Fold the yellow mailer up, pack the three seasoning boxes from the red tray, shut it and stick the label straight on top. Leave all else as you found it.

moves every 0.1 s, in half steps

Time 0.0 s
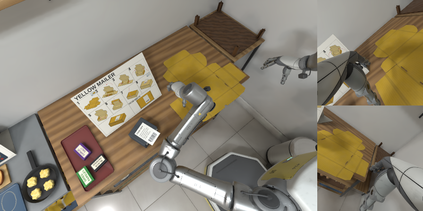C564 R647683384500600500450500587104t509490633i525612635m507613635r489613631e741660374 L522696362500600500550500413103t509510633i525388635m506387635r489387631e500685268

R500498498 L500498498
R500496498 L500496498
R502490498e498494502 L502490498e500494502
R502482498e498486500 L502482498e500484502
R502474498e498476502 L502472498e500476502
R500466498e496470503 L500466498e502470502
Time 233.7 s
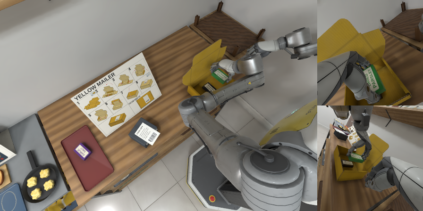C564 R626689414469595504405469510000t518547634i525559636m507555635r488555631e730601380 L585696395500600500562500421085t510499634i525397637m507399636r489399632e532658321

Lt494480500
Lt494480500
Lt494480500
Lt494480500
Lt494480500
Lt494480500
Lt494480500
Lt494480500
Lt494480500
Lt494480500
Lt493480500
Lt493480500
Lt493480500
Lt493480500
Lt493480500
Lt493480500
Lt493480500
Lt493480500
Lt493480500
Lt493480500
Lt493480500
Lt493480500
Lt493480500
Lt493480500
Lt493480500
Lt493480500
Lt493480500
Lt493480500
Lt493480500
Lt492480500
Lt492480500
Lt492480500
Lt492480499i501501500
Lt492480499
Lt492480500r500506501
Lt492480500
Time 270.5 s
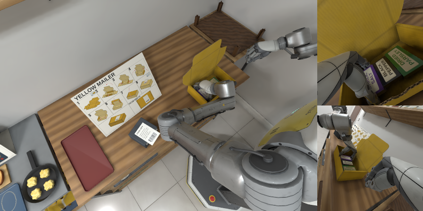C564 R626689414469595504405469510000t518547634i525559636m507555635r488555631e730601380 L563721381500600500561500421088t509508634i526401638m507405636r489403632e509658306

Lm500499500
hold
hold
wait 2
L500476498
L500456498
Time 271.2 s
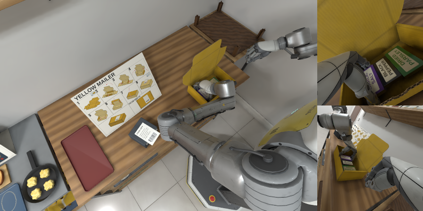C564 R626689414469595504405469510000t518547634i525559636m507555635r488555631e730601380 L563720381500600500561500421088t509507634i526402638m507404636r489402632e509658306

L500446498i500495499m500498499r500497500e490480514
L499444496i500491498m500495499r500494500e491478516
L501430494t500499500i499490497m500492499r500491500e491476516
L504418489t500498500i499495498m500503500r500502500e491476516
L510416476t501495500i499501499m500505500r500504500e492480514
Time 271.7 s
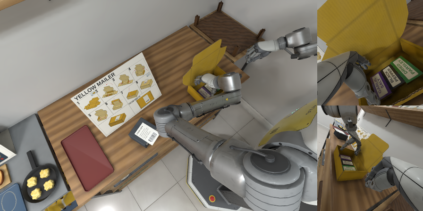C564 R626689414469595504405469510000t518547634i525559636m507555635r488555631e730601380 L563705380500600500561500421095t509507634i525392636m507398635r489395632e505653309

L514428463t501495500i500504500e496488511
L509456472t501495500i500505500m500505500r500504500
L504484487t501495500i500504500m500505500r500504500
Lt501495500i500504500m500505500r500504500
Lt501495500i500504500m500505500r500504500
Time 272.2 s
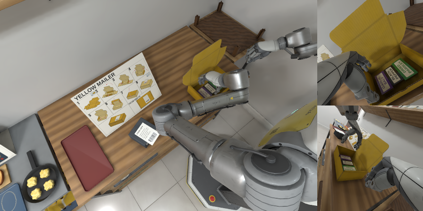C564 R626689414469595504405469510000t518547634i525559636m507555635r488555631e730601380 L565693375500600500561500421077t511497634i525399636m507408635r489403632e504651310

L500498498t501495500i500504500m500505500r500504500
Lt501495500i500504500m500505500r500504500
Lt501495500i500504500m500505500r500505500
Lt501495500i500504500m500505500r500505500
Lt501495500i500504500m500505500r500505500
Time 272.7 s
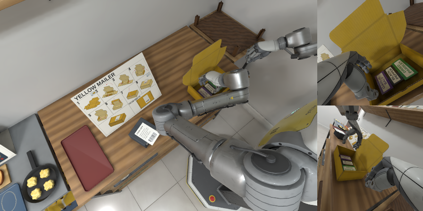C564 R626689414469595504405469510000t518547634i525559636m507555635r488555631e730601380 L565693375500600500561500421062t512490634i525406636m507416635r489411632e504651310

Lt501495500i500504500m500505500r500505500
Lt501495500i500504500m500505500r500505500
Lt501495500i500505500m500505500r500505500
Lt501496500i500505500m500505500r500505500
Lt501496500i500505500m500505500r500506500
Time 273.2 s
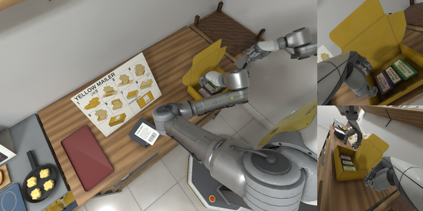C564 R626689414469595504405469510000t518547634i525559636m507555635r488555631e730601380 L565693375500600500561500421049t513483634i524412636m507424635r489418632e504651310

Lt501496500i500505500m500505500r500506500
Lt501496500i500505500m500505500r500506500
Lt501496500i500505500m500505500r500506500
Lt501496500i500505500m500505500r500506500
Li500506500m500505500r500506500
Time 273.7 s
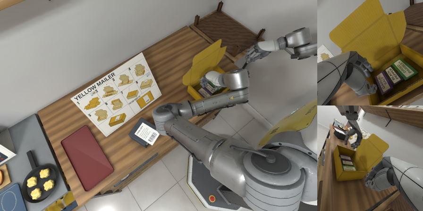C564 R626689414469595504405469510000t518547634i525559636m507555635r488555631e730601380 L565693375500600500561500421033t514476634i524421636m507433635r489428632e504651310

Lt501496501i500505500m500505500r500506500
Li500506500m500505500r500506500
Lt501496500i500506500m500505500r500506500
Lt501494500i500506500m500505500r500506500
Lt501494500i500506500m500506500r500506500
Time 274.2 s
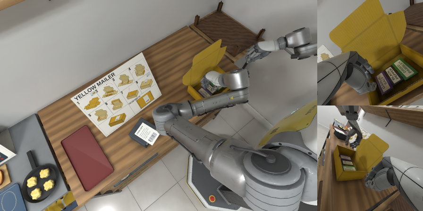C564 R626689414469595504405469510000t518547634i525559636m507555635r488555631e730601380 L565693375500600500561500421019t515470634i524430636m507441636r489438632e504651310

Lt501495500i500506500r500506499
Lt501494500i500506500r500505499
Lt501494500i500506500r500503500
Lt501495500i500506500
Lt501495500i500506500
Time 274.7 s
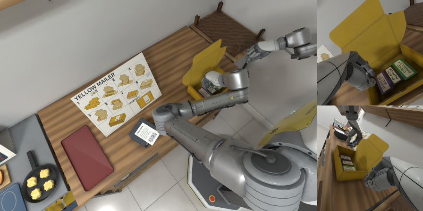C564 R626689414469595504405469510000t518547634i525559636m507555635r488555631e730601380 L565693375500600500561500421003t517461634i525439636m507445636r489445632e504651310

Lt501495500i500506500
Lt501495500
Lt500498500i500503499m500501500
Lt501493498i499505498m500502499
Lt501488496i499507497m499504498
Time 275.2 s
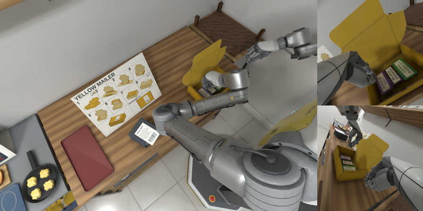C564 R626689414469595504405469510000t518547634i525559636m507555635r488555631e730601380 L565693375500600500561500421000t517456635i525445636m507446635r489445632e504651310

Lt501491497i499505498m499502499
Lt500497499i499502499m500501500
hold
Lt500497499i499503499
Lt500497499
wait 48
R498498498 L498498498
R496498499 L496498499 B498499500
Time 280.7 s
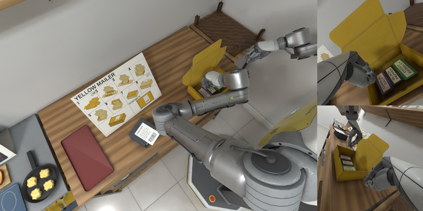C564 R626689414470595504405469510000t518547634i525559636m507555635r488555631e730601380 L565693375500600500561500421000t517456634i525445636m507446635r489445632e504651310

R492498501 L492498501 B496498500
R489496504 L489498504 B494497500
R485496505 L485498505 B492497500
R483498505 L481498505 B490496500
R479498506 L479498508 B489495500
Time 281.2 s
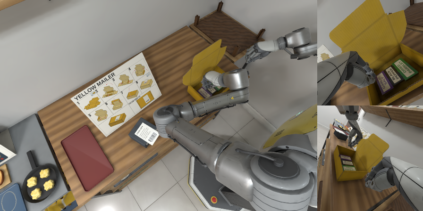C564 R626689414470595504405469510000t518547634i525559636m507555635r488555631e731602381 L565693375500600500561500421000t517456634i525445636m507446635r489445632e506650308

R477496508 L477498510 B488494500
R476498512 L473498511 B487494500
R474498513 L471498511 B486493500
R471496511 L469498511e484484499 B486493499
R469496511 L469498511 B485493499
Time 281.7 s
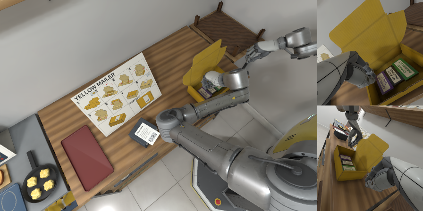C564 R626689414470595504405469510000t518547634i525559636m507555635r488555631e733604382 L565694375500600500561500421000t517456634i525445636m507446635r489445632e509648303

R469498511 L472498513 B485493500
R469498511 L469498511 B485493500
R471496511 L469498511 B485493500
R473498511 L471498511 B486493500
R475498510 L475498510 B487494500
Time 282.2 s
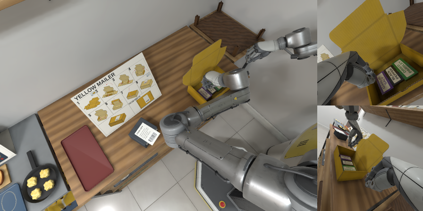C564 R626689414470595504405469510000t518547634i525559636m507555635r488555631e735605384 L565693375500600500561500421000t517456634i525445636m507446635r489445632e512645297

R475498510 L475498510 B488495500
R477496508 L477498510 B489495500
R481496505 L481498507e492488501 B490495500
R485498507 L485498505 B491496500
R489498504 L489498504 B493497500
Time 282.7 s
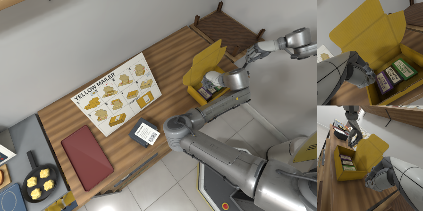C564 R626689414469595504405469510000t518547634i525559636m507555635r488555631e736606384 L565693375500600500561500421000t517456634i525445636m507446635r489445632e515643294

R490496502 L490498502 B496498500
L492498499 B498499500
hold
hold
R499498496
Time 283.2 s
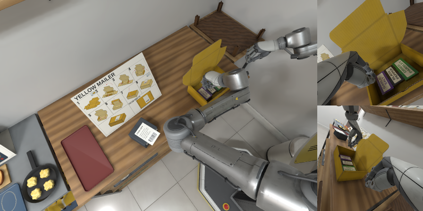C564 R626689414470595504405469510000t518547634i525559636m507555635r488555631e736606385 L565693375500600500561500421000t517456634i525445636m507446635r489445632e516642293

hold
hold
hold
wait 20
R466502490502502514500 L481460493505502503500
R435506485504502526500 L463420488507506505500
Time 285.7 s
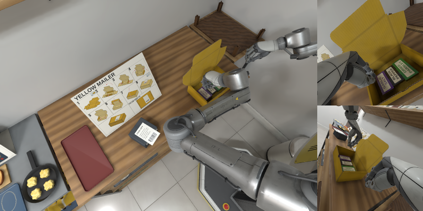C564 R623689414466594504406466510000t518547634i525559636m507555635r488555631e736610384 L564691375499600501561501421000t517456634i525445636m507446635r489445632e515641292

R422508483503504532500 L456400491509508507500e453444488
R418508484504504534500 L457400497509508507500e458440491
R420510483506504534500 L461402507512508508500e464442494
R420508483506506534500 L464406516512510508500e471444497
R420508483506506534500 L469416522512510508500e478448500
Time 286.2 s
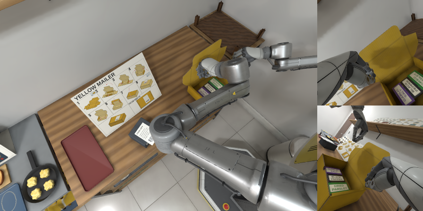C564 R601691410441581509420441511000t518547634i525559636m507555635r488555631e729644374 L553666377493599511554513417000t517456634i525445636m507446635r489445632e504627289

R418508484506504534500 L470426527512508508500
R416510484506504534500 L475438535509502507500
R422510485503506532500 L483448545507496503500
R451506488503504520500 L503458564502490502500
L518464584500486502500e548472579
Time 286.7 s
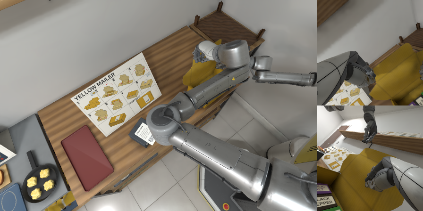C564 R581693408423562514439422511000t518547634i525559636m507555635r488555631e712668361 L548650389489598517553520418000t517456634i525445636m507446635r489445632e505618296

L534472594502486502500e564474589
L540480589502488502500e566480580
L528488554
L509494517502498500500
R497496494500500500500
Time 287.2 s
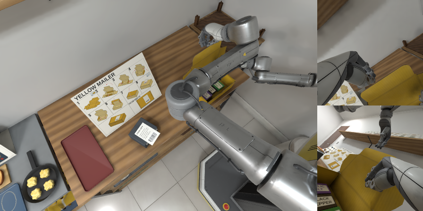C564 R582693408423562514439421511000t518547634i525559636m507555635r488555631e712669360 L555646406487598516560520422000t517456634i525445636m507446635r489445632e517613311

hold
hold
hold
R502498500
R500498500 L502500498
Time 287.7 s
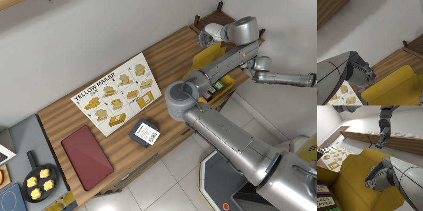C564 R581693408423562514439421511000t518547634i525559636m507555635r488555631e712669360 L555646406487598517560521423000t517456634i525445636m507446635r489445632e517613311

R500498498
hold
hold
hold
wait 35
R495498505 L500516498
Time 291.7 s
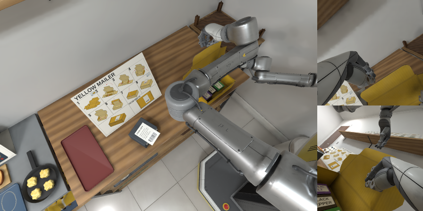C564 R582693408423562514439421511000t518547634i525559636m507555635r488555631e712669360 L555646406487598517560521423000t517456634i525445636m507446635r489445632e517614311

R490498510 L500534498
R491500508 L500536498
L501522496
L508510486503500504500
L516508475507500505500t501486494i498509496m500503498
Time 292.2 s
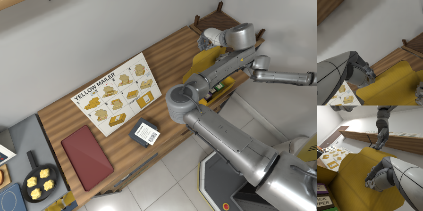C564 R580693410423562514439421511000t518547634i525559636m507555635r488555631e710669362 L555652406486598517560522423000t518456634i525445636m507446635r489445632e518617310

R500498498 L521510470509500507500t503475488i497515493m499507496
L523512468509500507500t503476489i497516493m499509496r500504500e501516494
L523518468510500509500t502483493i497512495m499508498e501516494
L521522468512500510500t501487495i494509497m500507498r500501500e503522493
L518530473514500512500t501486495r500501500e505528493
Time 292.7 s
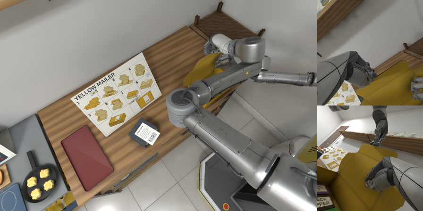C564 R580693409423562514439421511000t518547634i525559636m507555635r489554631e710669362 L561652399479594528557535426000t518452633i527446636m506447635r489448632e518621309

R498500502500500500500 L513538480514498512500t501486495i495511496e507528495
L501552496514498512500t501486494
R502498502498500500500 L490560510514500512500t501484493i497513495
R521492505487506496500 L488564510514500512500t501488495i497510496m499504498
R542488511474510492500 L491562506514500510500t500493498i497507498m499503499
